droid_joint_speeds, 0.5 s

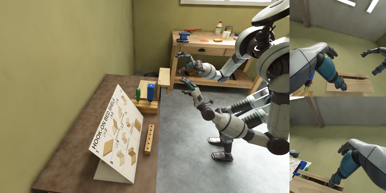R joints 31 27 -17 134 -7 -6 44, 631 -59 215, 79 59 -18, 22 0 97, 112, tips 21 -8 154, 30 124 155, 6 124 154. L joints 17 23 -4 125 -6 23 57, 598 150 147, 73 -69 1, -21 -24 -95, 112, tips 21 8 153, 30 -124 155, 6 -124 154. Torso joints 371. Base. Camera 767 1034 727, 10 -78 -62, -99 -14 1

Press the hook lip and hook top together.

[-0.27, -0.48, 0.23, -0.43, -0.27, 0.83, -0.39, 0.06, 0.000, 0.000, 0.000, 0.000, 0.000, 0.000, 0.000, 0.000, 0.000, 0.04, -0.19, 0.11, -0.15, -0.27, 0.14, -0.43, 0.06, 0.000, 0.000, 0.000, 0.000, 0.000, 0.000, 0.000, 0.000, 0.000, 0.000, 0.000, 0.000, 0.000]
